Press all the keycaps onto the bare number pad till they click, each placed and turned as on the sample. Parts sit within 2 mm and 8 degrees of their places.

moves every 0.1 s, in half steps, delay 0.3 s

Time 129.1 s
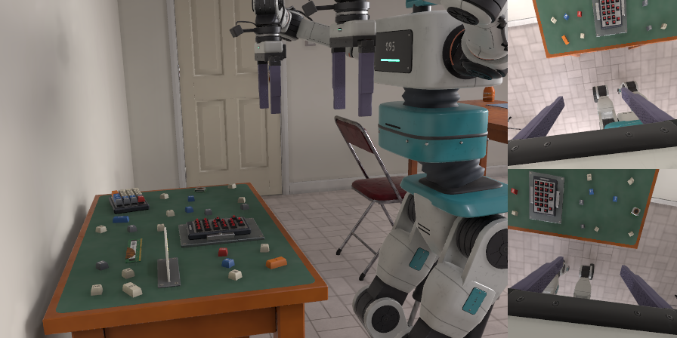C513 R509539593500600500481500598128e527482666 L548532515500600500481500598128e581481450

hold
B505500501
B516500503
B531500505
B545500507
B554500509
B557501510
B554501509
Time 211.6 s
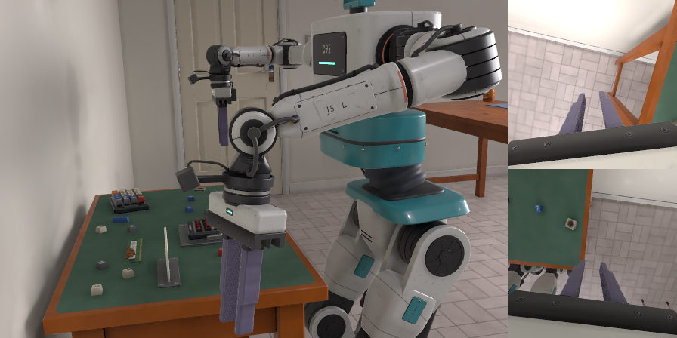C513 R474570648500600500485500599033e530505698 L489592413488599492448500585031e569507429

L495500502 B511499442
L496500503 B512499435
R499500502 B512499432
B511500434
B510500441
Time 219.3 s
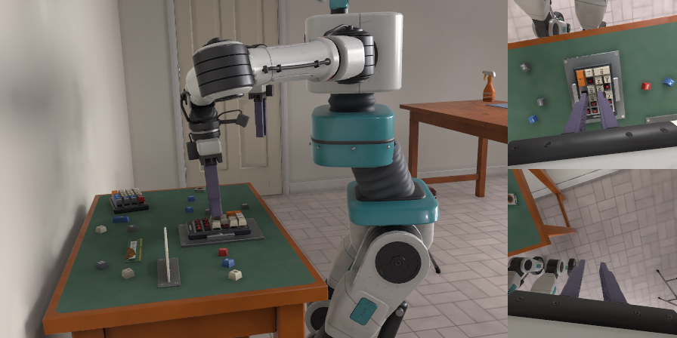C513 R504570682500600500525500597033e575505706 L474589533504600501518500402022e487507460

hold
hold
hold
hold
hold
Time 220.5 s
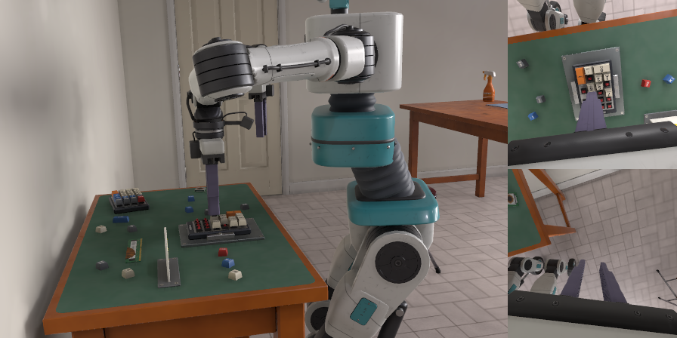C513 R504570682500600500525500597033e575505706 L474590532500600500518500402000e487507460

L501524498
L501526498
hold
hold
L501504498
L496486498501494498531
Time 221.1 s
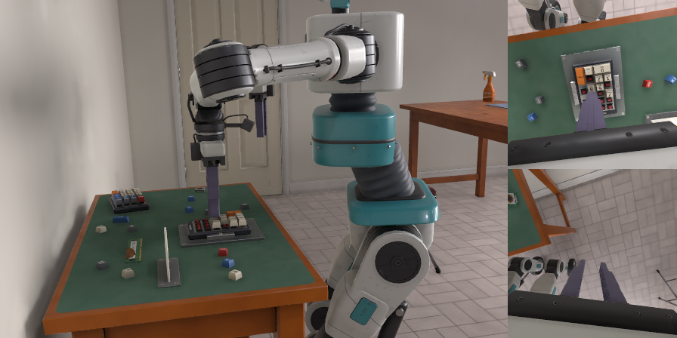C513 R504570682500600500525500597033e575505706 L474591533499600500517500402000e487508460

L474476503501470498500
L447474507502442496500
L422484512503422495500e482492522
Re500500500 L408492514503410495500e477494529
L401494515504406497500e474496534
Re500504500 L399494514504406497500
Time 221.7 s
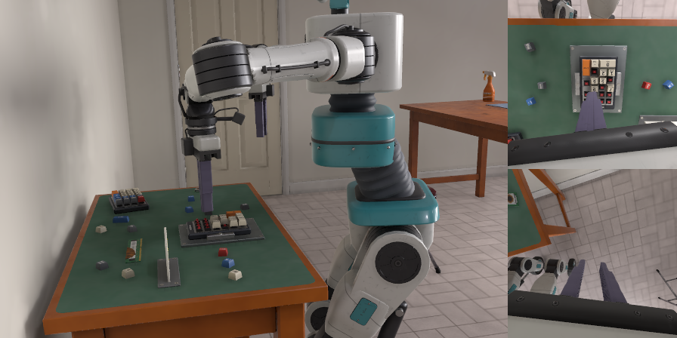C513 R504570682500600500525500597033e575505706 L468587533501600501539500408000e486507461

L399496514504406500500
L399506514506406501500
L398512516506406501500
L396514515505406503500
L397516513504406504500
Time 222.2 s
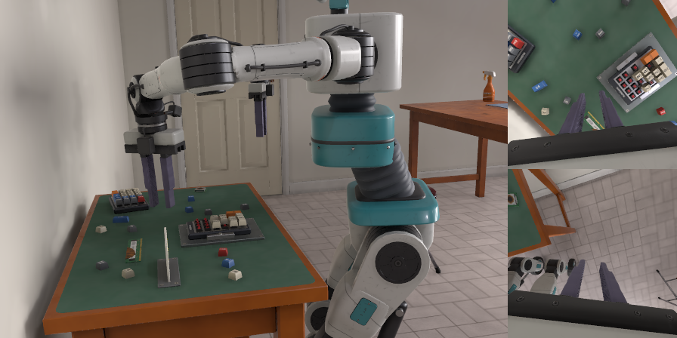C513 R504570682500600500525500597033e575505706 L444585537503600506593499463031e479506471

L401516511504408504500
L417516510504420506500
L438516507502438505500e487504543
L464516504500460504500
L481512502500478504500
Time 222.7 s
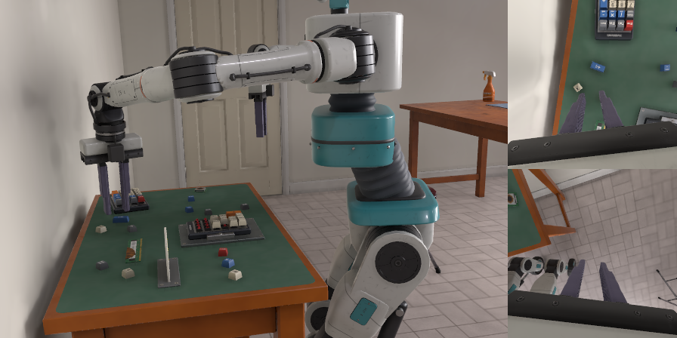C513 R504570682500600500525500597033e575505706 L414589541495599510582499557031e473511485

L494508499501490503500
L498502499
hold
hold
L498514499500498500495
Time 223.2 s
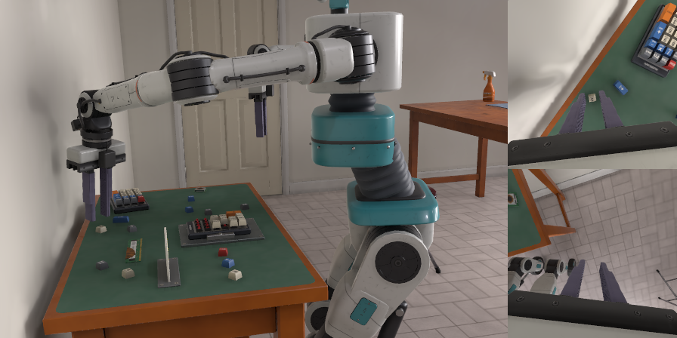C513 R504570682500600500525500597033e575505706 L404592542489599508557500582031e471512492

L496528498
L498530499
L500522500
L499512502
L499506502
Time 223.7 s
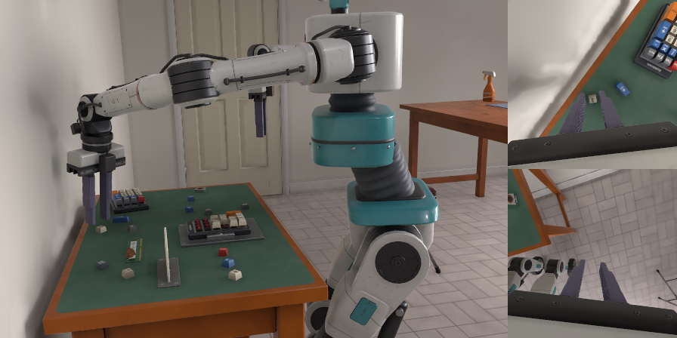C513 R504570682500600500525500597033e575505706 L404595542488599509557500582031e471514492

hold
hold
L500502500500498500488
hold
hold
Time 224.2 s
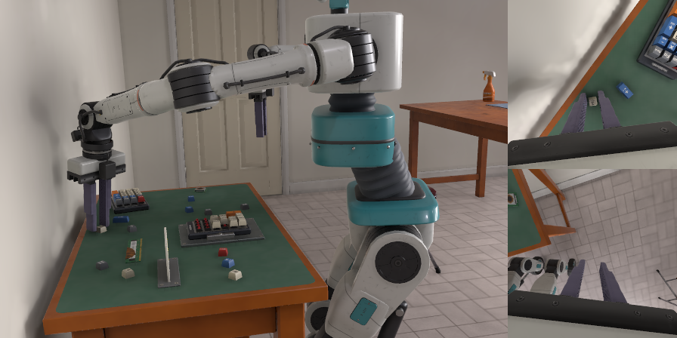C513 R504570682500600500525500597033e575505706 L404598542488599509557500582026e471516493

hold
L503484499
L507468499500506500500
L535468497500530500500
L572480496500558500500e516482437
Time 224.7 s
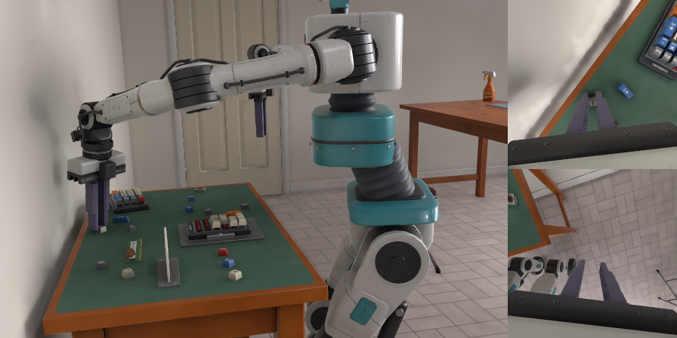C513 R504570682500600500525500597033e575505706 L404598542488599508556500583016e471516493

L598484493500580500500e528484422
L613482494500592500500e531484426
L618482492501596498500
L619484490499596497500
L618482492499596497500
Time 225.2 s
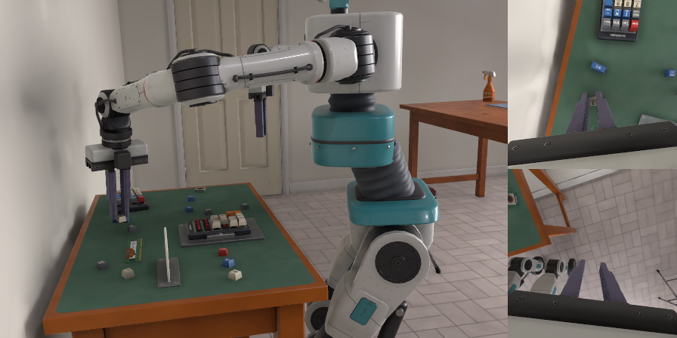C513 R504570682500600500525500597033e575505706 L420591541492599513588501548016e475511480

L619482490499598497500
L619488490499598497500e524488465
L620494489501596498500
L620496489499596497500
L616500487499594497500
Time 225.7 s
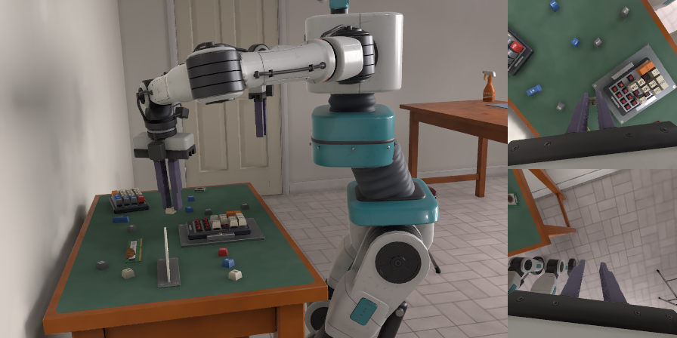C513 R504570682500600500525500597033e575505706 L453587538505599513592501460016e483509465

L595504489499582497500
L572506491499564497500
L543508495499542497500e496496503
L519510498501524498500
hold
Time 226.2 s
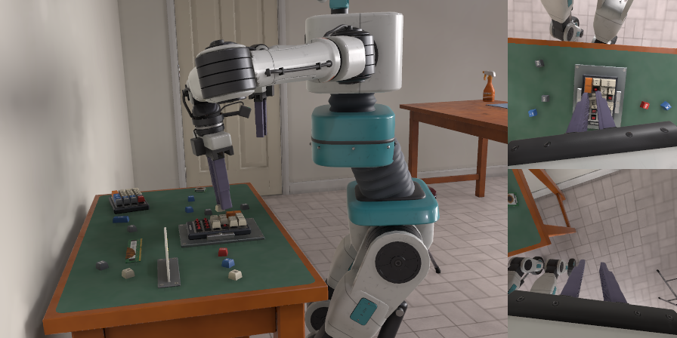C513 R504570682500600500525500597033e575505706 L481586535513599505533500406016e488508459

L503504499
hold
L500500500
L500500500
L502504501
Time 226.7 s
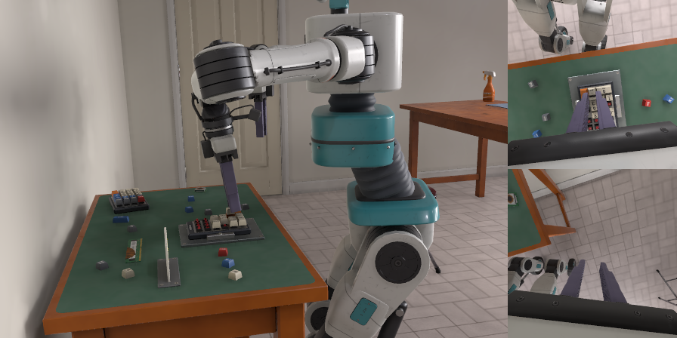C513 R504570682500600500525500597033e575505706 L486588534514599503518500402016e487508460

L502508501500502500500
L502510501
L500508500
L500506500
L500504500500500500506
hold
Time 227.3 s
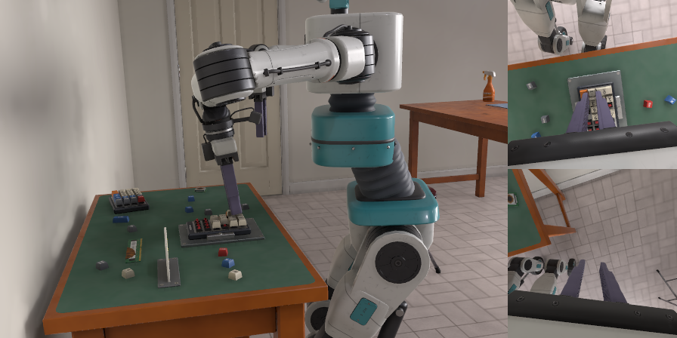C513 R504570682500600500525500597033e575505706 L486590535515599503517500401016e487509460

hold
hold
hold
hold
L498500499499500502500
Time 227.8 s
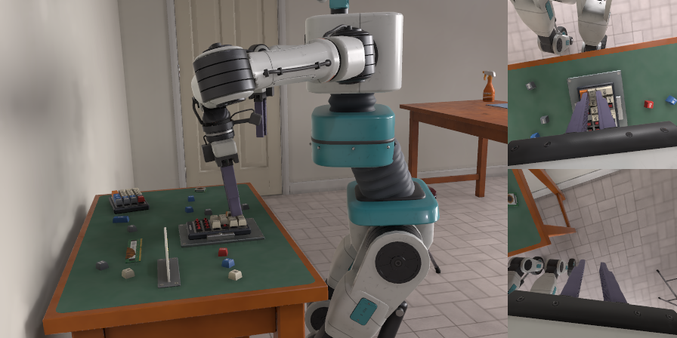C513 R504570682500600500525500597033e575505706 L486590535514599503517500401022e487509460

L487494498496500516500
L481490497495500529500
L487490498496500521500
L494496499
hold
L500500500500500500478
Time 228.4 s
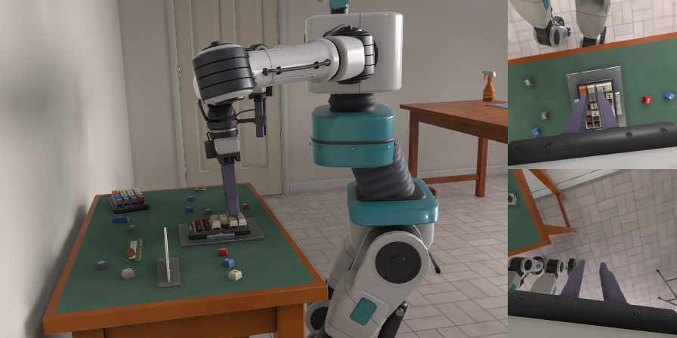C513 R504570682500600500525500597033e575505706 L484589534507600501517500401022e487509460

L502500501
hold
hold
hold
hold
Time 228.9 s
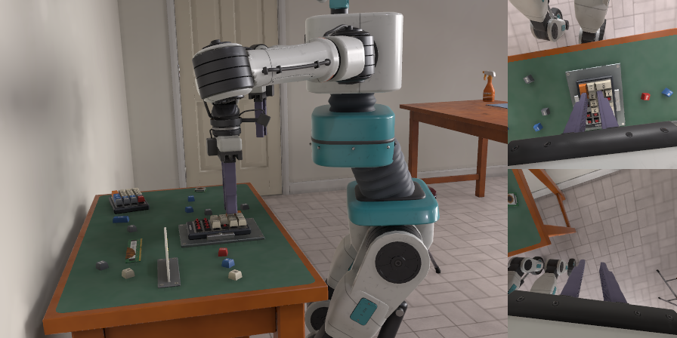C513 R504570682500600500525500597033e575505706 L483589534500600500517500401022e487508460

hold
L500506500
L500512500
L500514500
L501516498
L501518498
L501524498
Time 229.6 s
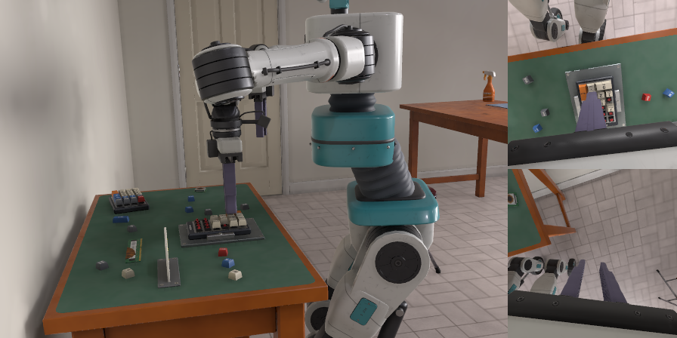C513 R504570682500600500525500597033e575505706 L483590534500600500517500401000e486509460

L501524498
L501526498
hold
hold
L501506498
L499486502500498500531
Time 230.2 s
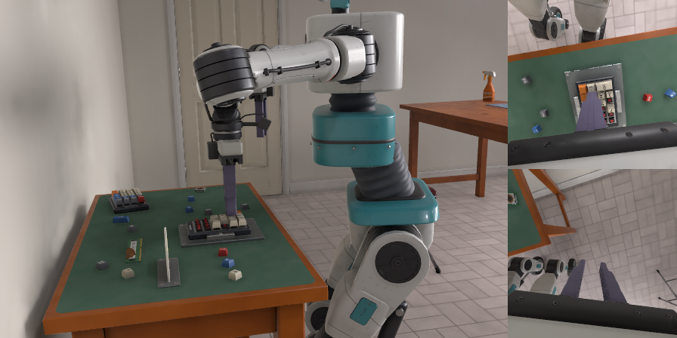C513 R504570682500600500525500597033e575505706 L483591534500600500517500401000e486509460

L485476521501494498500
L470476547502490496500
L454486569502488492500
L444494581502486492500
L442500585502486492500e455498580
L442506585504486493500
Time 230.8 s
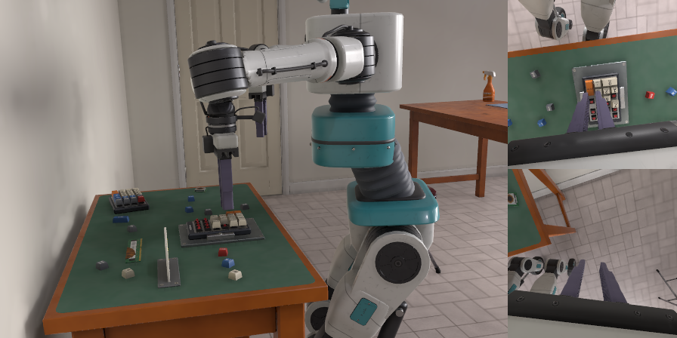C513 R504570682500600500525500597033e575505706 L480587539502600500521500402025e483508465

L441510587504486493500
L443514583505486494500
L453518568504488496500
L465518552504490497500
L480516530503494499500
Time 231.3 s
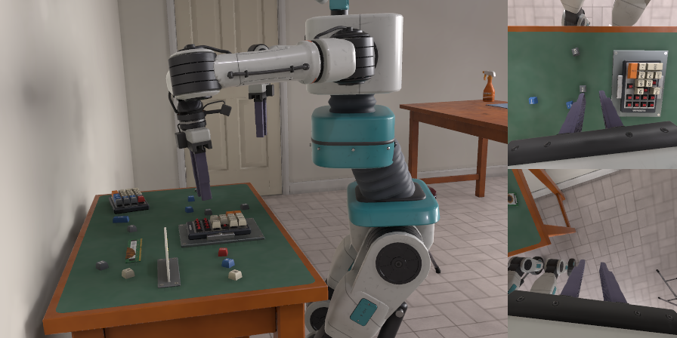C513 R504570682500600500525500597033e575505706 L464587562510599503534499406031e472510488

L489512513502496501500
hold
L500504500
hold
hold
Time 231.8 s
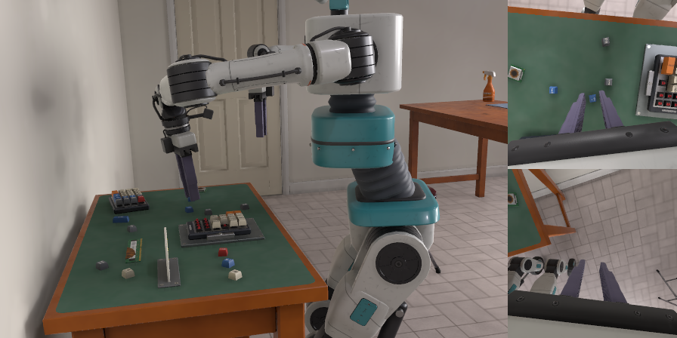C513 R504570682500600500525500597033e575505706 L457591574514599506541499409031e470514500

L500514500500500500495
L500528500500498500500
L500530500
L500522500
L500514500
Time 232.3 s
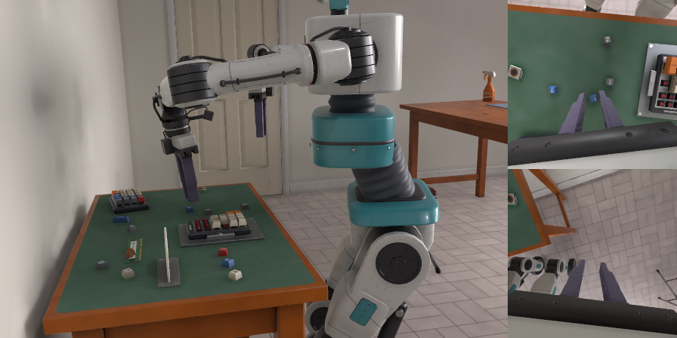C513 R504570682500600500525500597033e575505706 L456593575513599506541500409031e470515500

L500508500
hold
hold
L500500500500500500488
hold
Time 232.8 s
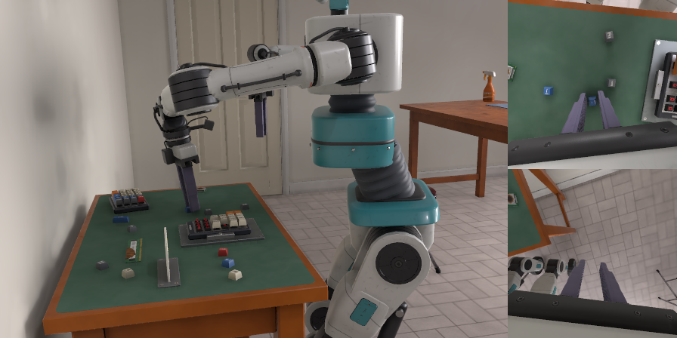C513 R504570682500600500525500597033e575505706 L457598574513599506542500409026e470518500

hold
hold
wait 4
L500482500
L502466496500494500500e499476488
L510466471500470500500
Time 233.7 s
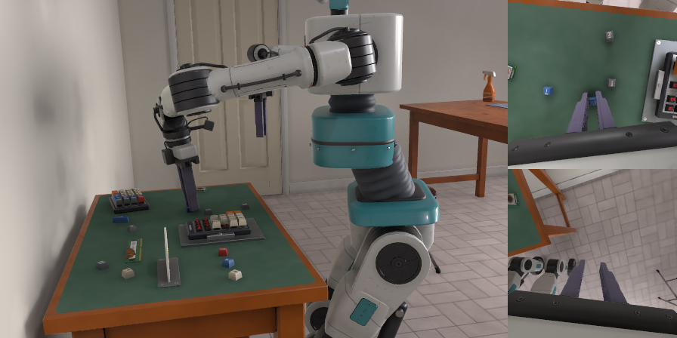C513 R504570682500600500525500597033e575505706 L457599574513599506542500409016e470518500

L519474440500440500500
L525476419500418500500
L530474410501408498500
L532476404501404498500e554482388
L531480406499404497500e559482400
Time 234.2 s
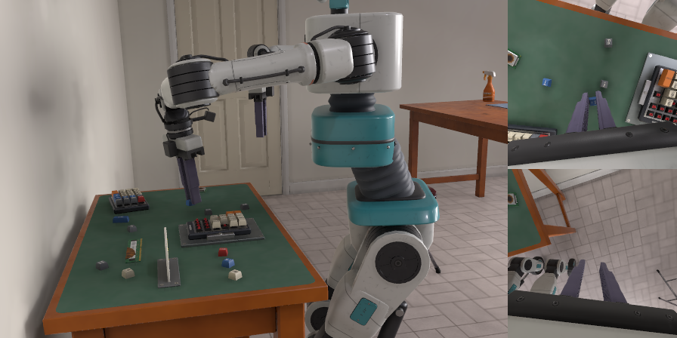C513 R504570682500600500525500597033e575505706 L458593570512599508556500417016e471513490

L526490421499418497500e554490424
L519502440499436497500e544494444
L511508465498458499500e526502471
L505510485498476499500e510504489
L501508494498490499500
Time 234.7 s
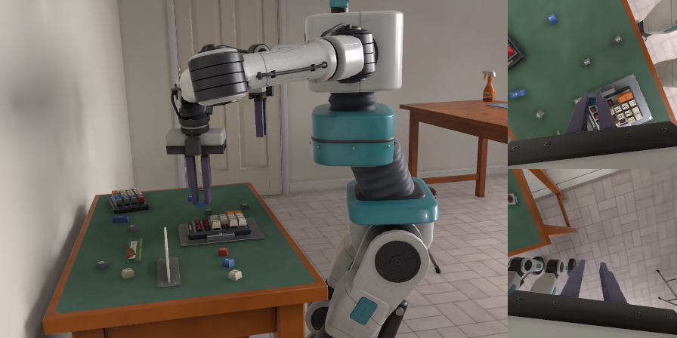C513 R504570682500600500525500597033e575504706 L466586546501599515599501489017e486510462

hold
hold
hold
L501508503
L501516503500498500500
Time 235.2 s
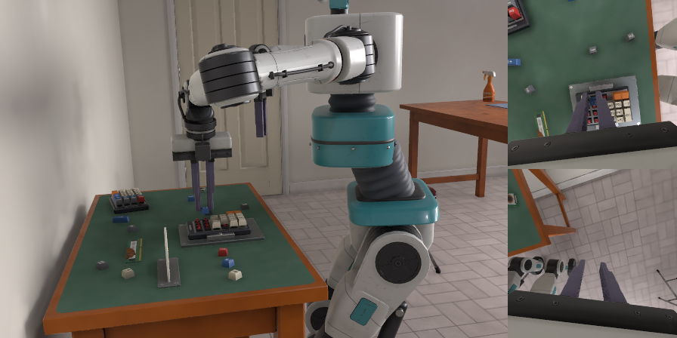C513 R504570682500600500525500597033e575505706 L468588539497599514599500517016e489510457

L500516500
L500510500
L500506500
L500502500500500500506
hold
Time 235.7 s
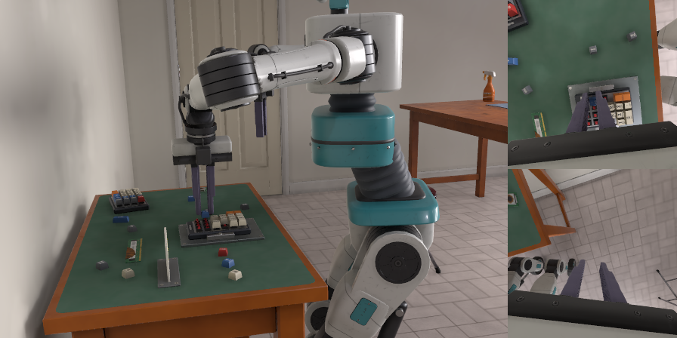C513 R504570682500600500525500597033e575505706 L468591539497599514598500518016e489511458

L500500500
hold
L501498498498500499500
L501490489484500496500
L502484483471500495500
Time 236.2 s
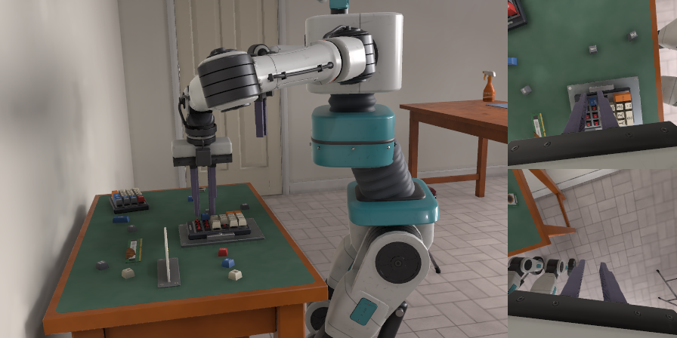C513 R504570682500600500525500597033e575505706 L468591539497599514598500518022e489511458

L502488487479500496500
L501496494492500498500
hold
L500500500500500500478
hold
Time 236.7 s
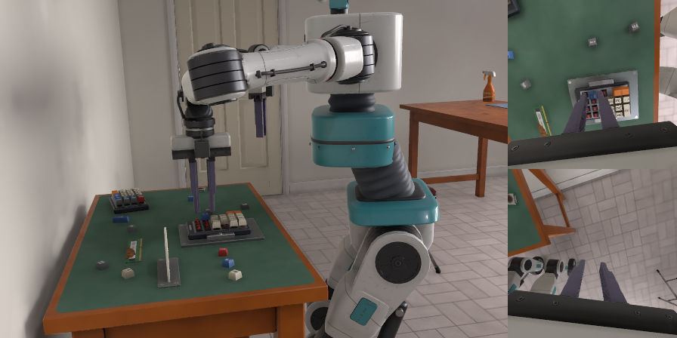C513 R504570682500600500525500597033e575505706 L468589536500600500598500518022e484509464

hold
hold
hold
hold
hold
L500504500
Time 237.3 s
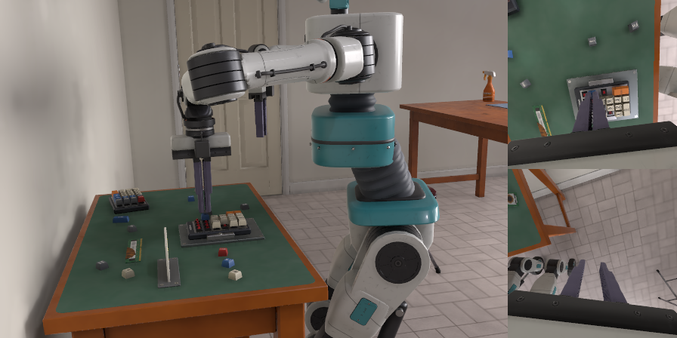C513 R504570682500600500525500597033e575505706 L468589536500600500598500518000e484509464

L500510500
L502516501
L502518501
L500518500
L500524500
L500524500
